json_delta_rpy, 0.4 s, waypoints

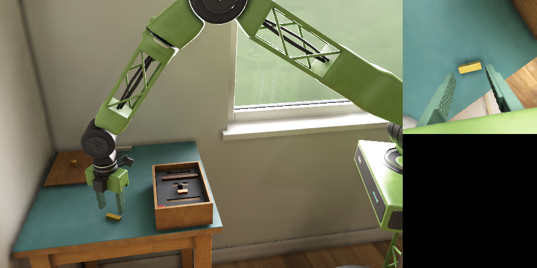R 916 238 40, 1 0 -100, -99 17 -1, 56. Base. Camera 494 939 681, 19 -87 -45, -98 -21 0

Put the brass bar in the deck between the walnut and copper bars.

{"arm": {"position": {"x": -0.1, "y": 0.0, "z": -30.5}}, "base": {"forward": -0.1, "left": 0.0, "turn_left": 0.0}}
